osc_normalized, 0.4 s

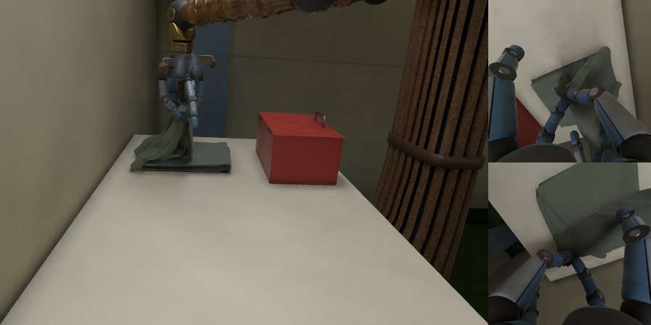R 792 -125 183, 0 0 -100, 94 35 0, 2, tips 0 -6 177, 116 0 177, 3 16 178, -116 0 177. L 789 100 183, 0 0 -100, 93 36 0, 1, tips 0 7 176, 115 0 177, -3 -13 176, -116 0 177. Base. Camera 734 1246 418, -12 -94 -32, -99 11 7

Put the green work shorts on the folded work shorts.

[-0.095, -0.006, -0.066, 0.000, 0.000, 0.000, 1.00, 0.000, 0.000, 0.000, 0.000, 0.000, 0.000, 0.000, 0.000, 0.000, 0.000, 0.000, 0.000, -0.094, 0.003, -0.071, 0.000, 0.000, 0.000, 1.00, 0.000, 0.000, 0.000, 0.000, 0.000, 0.000, 0.000, 0.000, 0.000, 0.000, 0.000, 0.000, 0.000, 0.000, 0.000]
